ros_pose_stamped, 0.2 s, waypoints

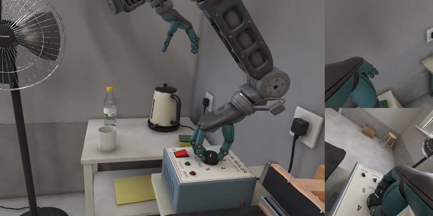R 381 -397 768, 0 1 -100, -97 24 0, 27, tips 15 25 124, 22 66 125, 3 68 126, -12 61 122. L 386 -37 984, -1 -11 -99, -100 -4 1, 96, tips 15 12 123, 21 -106 124, 4 -106 125, -13 -107 122. Base. Camera 134 -873 1075, 22 91 -34, 98 -21 6
right_pose: {position: {x: 0.3808, y: -0.3973, z: 0.7679}, orientation: {x: -0.617, y: 0.787, z: 0.003, w: 0.001}}
right_gripper: {position: 0.0273}
right_thumb: {thumb_x: 0.0155, thumb_y: 0.0246, thumb_z: 0.1244}
right_index: {index_x: 0.0217, index_y: 0.0663, index_z: 0.1254}
right_middle: {middle_x: 0.0034, middle_y: 0.0677, middle_z: 0.1260}
right_ring: {ring_x: -0.0123, ring_y: 0.0611, ring_z: 0.1218}
left_pose: {position: {x: 0.3862, y: -0.0369, z: 0.9838}, orientation: {x: 0.721, y: -0.691, z: 0.037, w: 0.043}}
left_gripper: {position: 0.0960}
left_thumb: {thumb_x: 0.0150, thumb_y: 0.0120, thumb_z: 0.1231}
left_index: {index_x: 0.0211, index_y: -0.1056, index_z: 0.1242}
left_middle: {middle_x: 0.0040, middle_y: -0.1062, middle_z: 0.1253}
left_ring: {ring_x: -0.0126, ring_y: -0.1069, ring_z: 0.1215}
base: {forward: 0.0000, left: 0.0000, turn_left: 0.000}

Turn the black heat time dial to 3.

right_pose: {position: {x: 0.3808, y: -0.3973, z: 0.7678}, orientation: {x: -0.647, y: 0.762, z: 0.003, w: 0.001}}
right_gripper: {position: 0.0123}
right_thumb: {thumb_x: 0.0164, thumb_y: 0.0408, thumb_z: 0.1207}
right_index: {index_x: 0.0210, index_y: 0.0563, index_z: 0.1227}
right_middle: {middle_x: 0.0041, middle_y: 0.0607, middle_z: 0.1238}
right_ring: {ring_x: -0.0124, ring_y: 0.0615, ring_z: 0.1218}
left_pose: {position: {x: 0.3863, y: -0.0370, z: 0.9839}, orientation: {x: 0.721, y: -0.691, z: 0.037, w: 0.043}}
base: {forward: -0.0002, left: 0.0000, turn_left: 0.000}
